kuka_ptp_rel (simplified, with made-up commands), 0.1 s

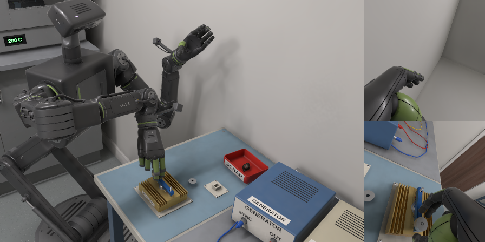R joints 115 32 -106 114 78 -101 126, 458 -157 70, 0 0 -100, 67 -74 0, 37, tips 15 21 124, 24 73 125, 6 72 125, -10 41 63, -21 39 57. L joints 35 15 1 138 32 -36 70, 418 144 393, 45 -83 33, -48 -53 -69, 96, tips 15 12 123, 21 -106 124, 4 -106 125, -13 -107 122, -28 -104 102. Torso joints 295. Base. Camera 861 -874 756, -35 78 -52, 90 44 5

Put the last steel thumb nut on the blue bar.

R: GRIP(36.8)
R: SET_little({little_x -0.4, little_y -0.3, little_z 1.9})
